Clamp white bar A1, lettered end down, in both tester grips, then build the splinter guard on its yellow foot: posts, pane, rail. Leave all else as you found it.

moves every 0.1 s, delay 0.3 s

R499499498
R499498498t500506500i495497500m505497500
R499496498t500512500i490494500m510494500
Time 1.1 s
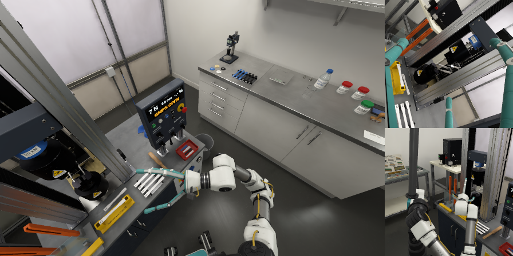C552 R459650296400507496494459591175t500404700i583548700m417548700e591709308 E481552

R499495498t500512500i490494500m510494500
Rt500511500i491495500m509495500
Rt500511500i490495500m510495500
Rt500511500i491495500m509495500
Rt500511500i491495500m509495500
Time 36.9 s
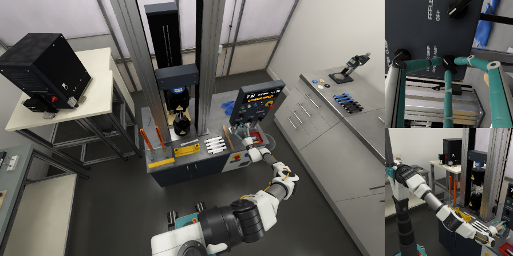C557 R596767429474500597464593490026t500480699i517510699m484507698e619702297 E485557

R499497499
Rt500501499
hold
Rt500501500
Rt500501500
hold
R499498498t500497500i503502500m496502500
R500498494t500495501i504502500m496504501
R501498488t500494501m496504501
R504497480500500499500t500497501
R505494474501500497500t500500501
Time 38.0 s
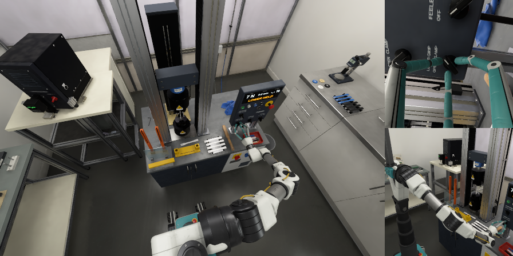C557 R595767429474500597464593490031t500478699i519511699m481509698e619702296 E485557

R505487475502500492500t500501500
R504480480504500487500
R503472488505500482500
R501467494506500479500
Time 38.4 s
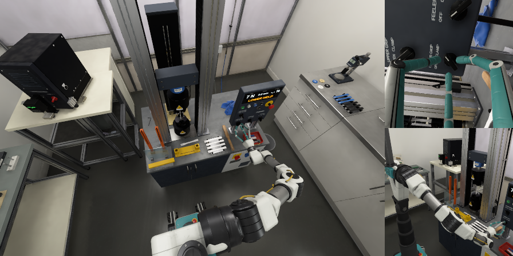C557 R597766422475500597467594491035t500476700i521512699m479512699e623698292 E485557

R501464497506500477500
R500463498506500476500
R501462499506500475500
R500464500506499476500
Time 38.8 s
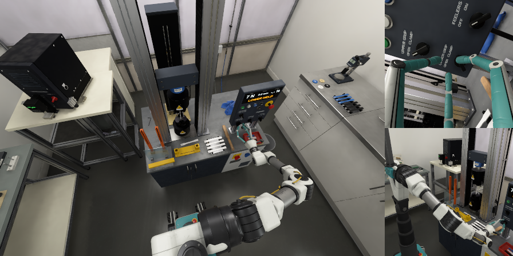C557 R598757420475500597488599497035t500476699i521512699m479512699e628691289 E485557

R499468504506499479500
R497473510505499483500
R495481517503500489500
R493489522502500494500
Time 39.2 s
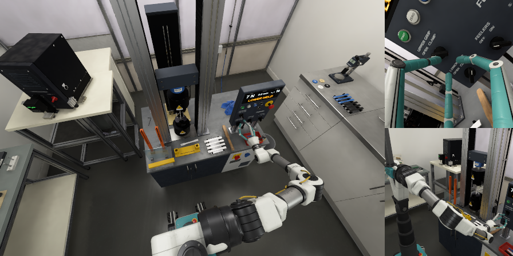C557 R599745420475501597515599503035t500476699i521512699m479512699e632682287 E485557

R493494521
R495497517
R497497509
hold
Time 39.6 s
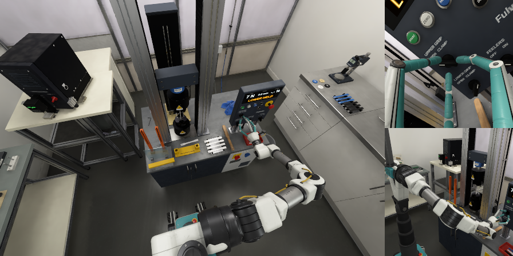C557 R597741427475500597525597507035t500476699i521512699m479512699e631683289 E485557

hold
Rt500502500i498499500m502499500
Rt500508500i493496500m506497500
Rt500504500i496498500m504498500
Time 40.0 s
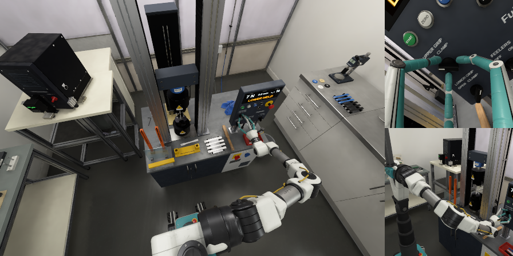C557 R596741430475500597525597507035t500476699i521512699m479512699e630684291 E485557

Rt500505500i496498500m503498500
Rt500504500i497498500m503498500
hold
Rt500503499i496498499m504498499
Rt500507498i491495497m509495497
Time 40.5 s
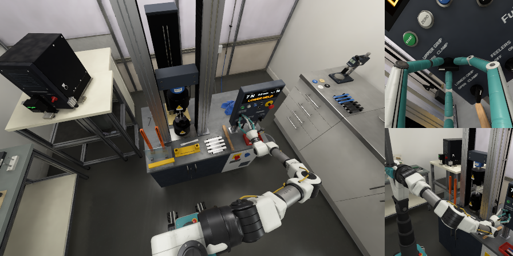C557 R596741430475500597525597507022t500483699i515509699m484509699e630684291 E485557

R499498499499500501500t500507498i490494497m510495497
R499499499498500509500t500506498i492496497m510495497
R499499498495500520500t500504499i496500499m508495498
R499500498492500535500t500502499i498503500m505496498
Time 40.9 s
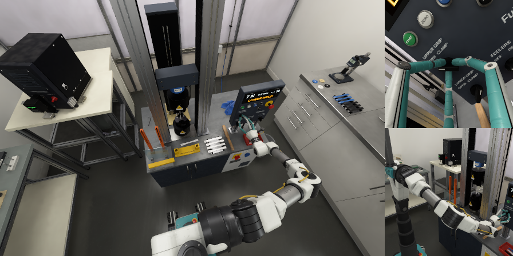C557 R596741430475500597525597507012t500488698i510505698m487507699e630684290 E485557

R500500498488500547500t500500501i499505501m503497499
R500500499486500555500t500498501m502497499
R499500499485500560500i500505501m501498500
R498501498485500562500t500497501i503508502m499498501
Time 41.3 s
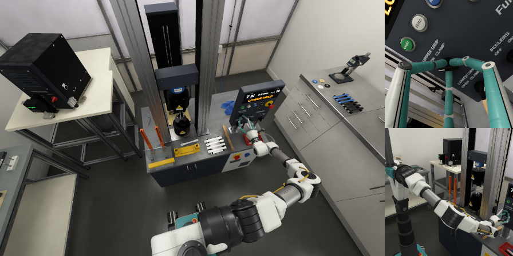C557 R597741430474500597500600500010t500490698i510502698m488508699e630684291 E485557

R498501498485501562500i503509502m499497500
R498500498485501559500i503510502m500496500
R497500499487500554500t500499500i502510502
R497499499489500544500i502510502
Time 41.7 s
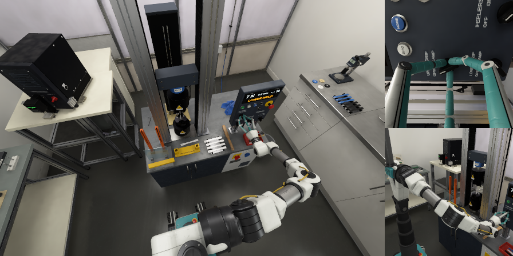C557 R597742430474500597438577484014t500487699i511501698m487510700e629684292 E485557

R498499499492500533500i501509501m501496499
R498498498495500520500m502496499
Rt500497500i502508500m500497499
Rt500493500i506507500m495501499
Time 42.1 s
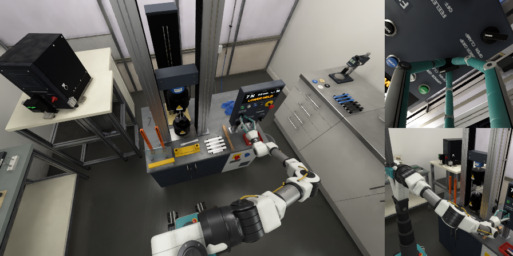C557 R596743430475500597407527475018t500486700i514507700m486508700e629684292 E485557

Ri506506500m494502499
hold
Ri500497499m499502500
Ri498495499m500502501
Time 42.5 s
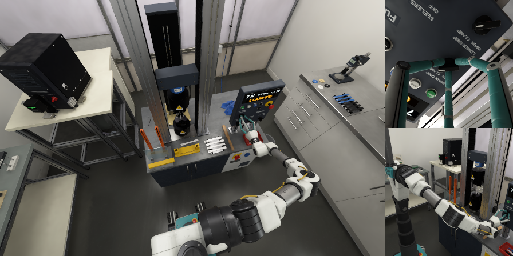C557 R596743430475500597404514475029t500480700i519515700m483507699e629684292 E485557

Ri498495500
Ri499497500
Rm501500500
hold
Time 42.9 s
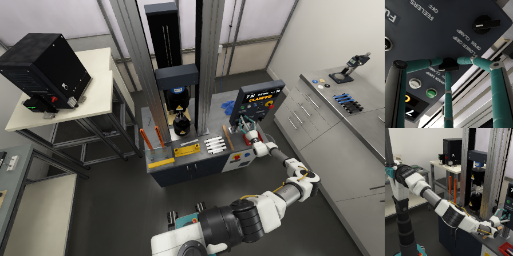C557 R596743430475500597404514475032t500479700i520513699m481511699e629684292 E485557

hold
R501498494t500497500i502501500m498501500
R501498488
R501498479
R497497471498499499500t500498500i502501500m498501500
R485495467496499498500t500494500i506503500m494503500
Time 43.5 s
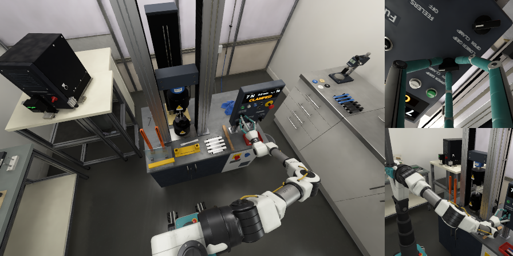C557 R597743429475500597404514475033t500477700i520512700m480511700e630683291 E485557

R470494466493498497500t500494500
R454493467489497496500
R443492469487496495500
R436491469486495494500
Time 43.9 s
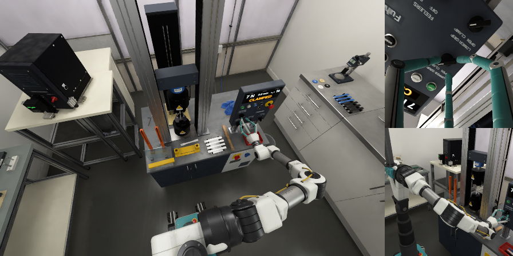C557 R595742420474503597405514474044t500471700i525514700m476514700e633676287 E485557

R433491470485494494500
R433491470485494494500
R433491471485495494500
R432491471485495494500
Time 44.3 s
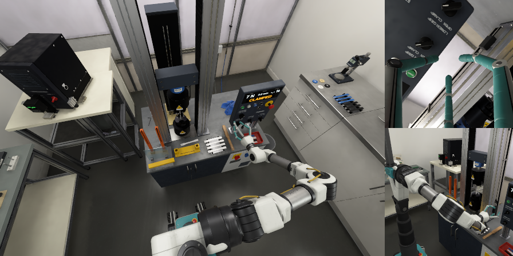C557 R577741410471519594407516468049t500469700i527515700m473515700e636668286 E485557

R432491472486495494500
R432492473486496495500
R431494474486498496500
R430496477485501496500
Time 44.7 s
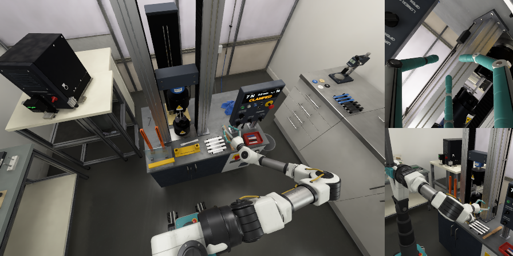C557 R555740400468537587410516460049t500469700i527515700m473515700e636668286 E485557

R429498479485503497500e471552533
R428500480485505497500e461556541
R427500481486506498500
R427499482486507498500
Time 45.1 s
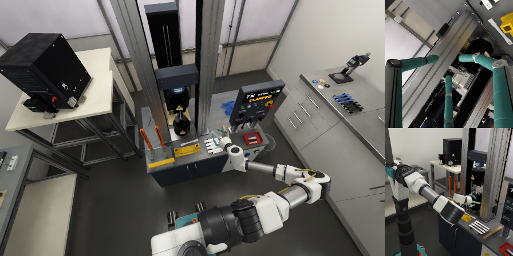C557 R533739392469551580411513457049t500469700i527515700m473515700e630682293 E485557

R427499482486507498500
R428498483486507498500
R428498483486507498500
R428497483486507498500
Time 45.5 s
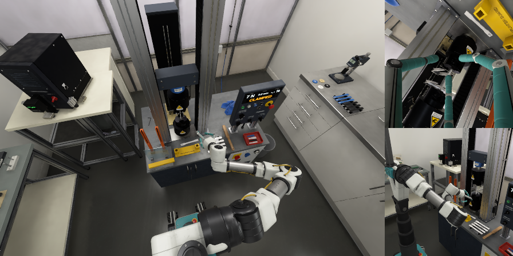C557 R510740386475564572408508461049t500469700i527515700m473515700e611702308 E485557

R428498483486507499500
R428498484486508499500
R429498484487508499500
R428498486487507499500e416502521
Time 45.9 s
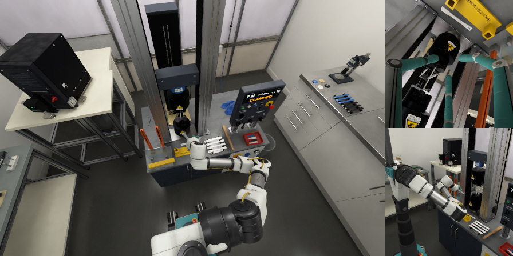C557 R488741379482576563406504468049t500469700i527515700m473515700e583713322 E485557

R429499488489506499500
R432500493491505499500
R437501497494503499500
R448501500
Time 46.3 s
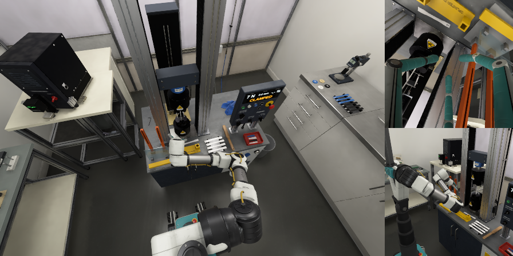C557 R466741374488585552403501475049t500469700i527515700m473515700e554715329 E485557

R462501502
R479501501500500501500
hold
R497499500
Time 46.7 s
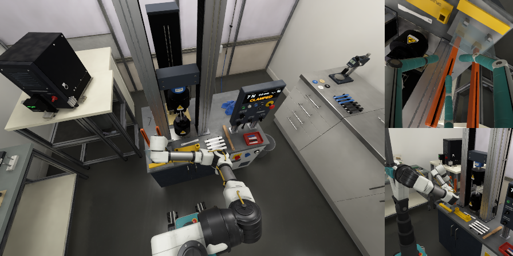C557 R447742373491588546402501479049t500469700i527515700m473515700e536712330 E485557

hold
R499499499
hold
hold
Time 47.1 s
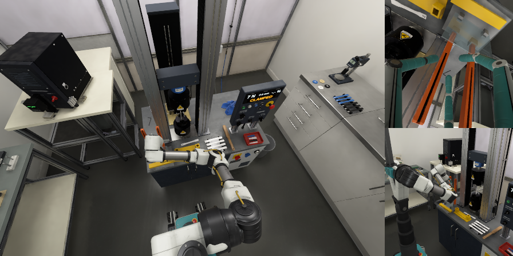C557 R443743373490588546402500479049t500469700i527515700m473515700e534712330 E485557

hold
R500500499
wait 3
R499502501
R498506505
R497513511
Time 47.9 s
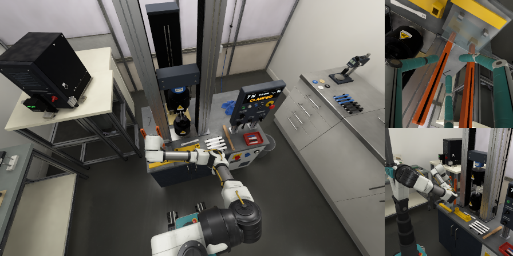C557 R443743373490588546402500479049t500469700i527515700m473515700e535712330 E485557

R495519516500501500500
R494524521
R493525523
R494524523
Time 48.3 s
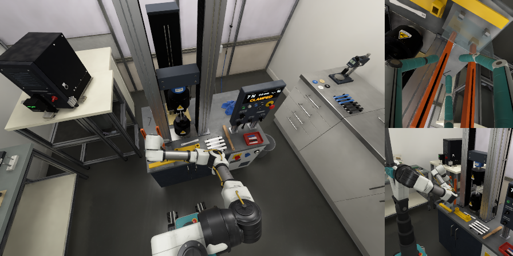C557 R442747376490588546402500479049t500469700i527515700m473515700e534712330 E485557

R494521521
R495515515
R496509510
R497504505
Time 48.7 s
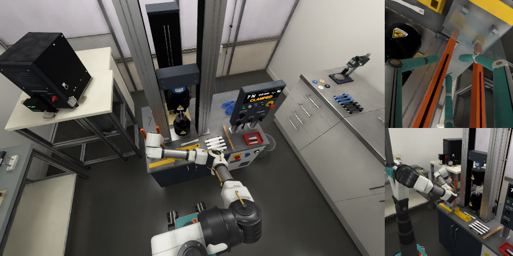C557 R440755384491588546402500480049t500469700i527515700m473515700e533712330 E485557

hold
R499500500
Rt500503500i497499500m503499500
Rt500505500i495498500m505497500
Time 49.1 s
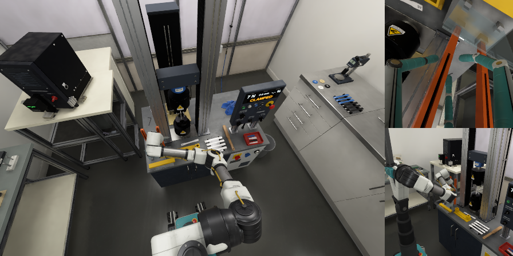C557 R439758387491588546402500480049t500469700i527515700m473515700e532712330 E485557

Rt500505500i495497500m505497500
Rt500505500i495497500m505497500
Rt500505500i495497500m505497500
Rt500506500i495497500m505497500
Rt500501500i495497500m505497500
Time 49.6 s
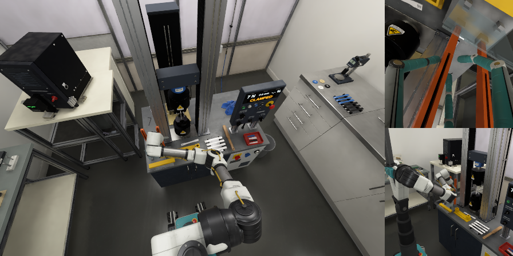C557 R439758387490588546402500480038t500474700i522513700m478512700e532712329 E485557

Rt500499500i495497500m505497500
Ri495497500m505497500
Ri495497500m505497500
Ri495497500m505497500
